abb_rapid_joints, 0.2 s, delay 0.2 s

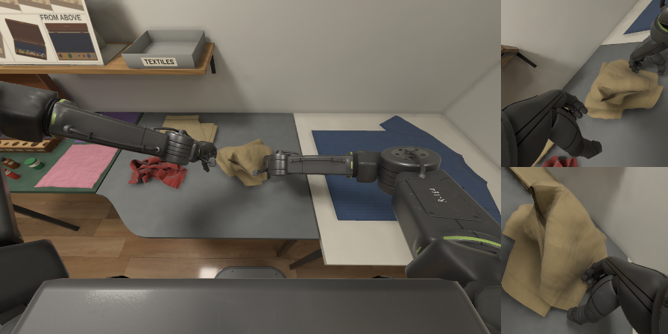R joints 70 30 -104 97 28 -60 85, 532 -72 38, 0 0 -100, 100 10 0, 50, tips 13 9 105, 18 71 105, 3 71 105, -10 71 102, -22 70 93. L joints -66 140 41 123 40 -46 97, 486 143 162, 0 0 -100, -98 21 0, 50, tips 13 -8 105, 18 -70 105, 3 -71 105, -10 -72 102, -22 -70 93. Torso joints 716. Base. Head 0 54. Camera 127 1 636, 58 0 -81, 0 -100 0
T_ROB_R: MoveAbsJ [69.7,30.3,-104.4,96.6,28.2,-59.6,85.2], vmax, fine, tool0;
T_ROB_R: g_MoveTo 49.5;
T_ROB_R: Set_thumb [12.9,8.6,104.8];
T_ROB_R: Set_index [17.6,70.6,105.4];
T_ROB_R: Set_middle [3.4,70.9,105.4];
T_ROB_R: Set_ring [-10.4,71.4,102.3];
T_ROB_R: Set_little [-22.4,69.8,93.1];
T_ROB_L: MoveAbsJ [-66.0,140.2,41.1,123.1,39.7,-46.2,96.8], vmax, fine, tool0;
T_ROB_L: g_MoveTo 49.9;
T_ROB_L: Set_thumb [12.6,-8.1,104.6];
T_ROB_L: Set_index [17.6,-70.5,105.5];
T_ROB_L: Set_middle [3.5,-70.8,105.3];
T_ROB_L: Set_ring [-10.4,-71.6,102.2];
T_ROB_L: Set_little [-22.4,-69.9,93.0];
Set_torso [715.7];
Set_base [0.0,0.0,0.0];
Set_head [0.0,54.3];

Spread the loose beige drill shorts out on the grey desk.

T_ROB_R: MoveAbsJ [69.2,30.2,-104.4,96.1,27.6,-59.1,85.4], vmax, fine, tool0;
T_ROB_R: g_MoveTo 49.7;
T_ROB_R: Set_thumb [13.0,8.3,104.8];
T_ROB_R: Set_index [17.6,70.9,104.7];
T_ROB_R: Set_middle [3.4,71.1,105.3];
T_ROB_R: Set_ring [-10.5,71.2,102.3];
T_ROB_R: Set_little [-23.5,72.3,91.4];
T_ROB_L: MoveAbsJ [-66.0,140.2,41.1,123.0,39.8,-46.1,96.7], vmax, fine, tool0;
T_ROB_L: g_MoveTo 49.6;
T_ROB_L: Set_thumb [12.7,-8.4,104.8];
T_ROB_L: Set_index [17.6,-70.8,105.7];
T_ROB_L: Set_middle [3.4,-71.0,105.3];
T_ROB_L: Set_ring [-10.5,-71.5,102.2];
T_ROB_L: Set_little [-23.5,-72.4,91.3];
Set_base [0.0,0.1,0.0];
